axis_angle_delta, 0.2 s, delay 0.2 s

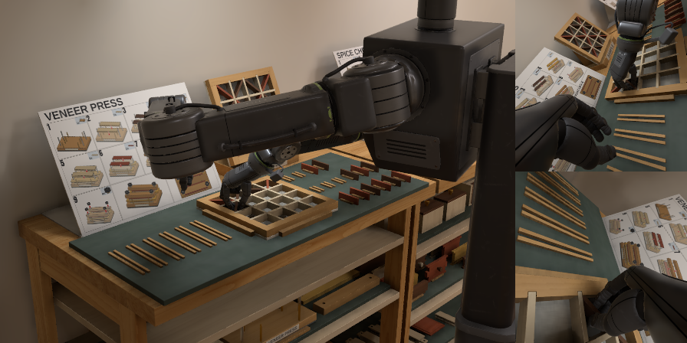R 522 -91 36, 13 -13 -98, 87 49 5, 3, tips 12 31 105, 18 47 105, 3 47 104, -8 33 56, -18 33 51. L 519 109 164, 0 0 -100, -49 87 0, 13, tips 13 -27 105, 20 -52 106, 5 -52 105, -8 -34 56, -18 -33 50. Base. Camera -320 1216 705, 48 -80 -35, -86 -51 0

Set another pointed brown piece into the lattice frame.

right position: -0.1 -0.1 0.4; rotation: -0.65 0.73 -0.21 0.1; gripper: 0.8; thumb: 0.0 -0.3 0.0; index: 0.0 0.2 0.0; middle: 0.0 0.3 0.0; ring: 0.0 0.0 0.0; little: 0.0 0.0 0.0
left position: 0.0 0.0 0.0; rotation: 1.00 0.06 0.03 0.1; gripper: 1.3; thumb: 0.0 0.0 0.0; index: 0.0 0.0 0.0; middle: 0.0 0.0 0.0; ring: 0.0 0.0 0.0; little: 0.0 0.0 0.0
base: 0.0 0.0 0.0
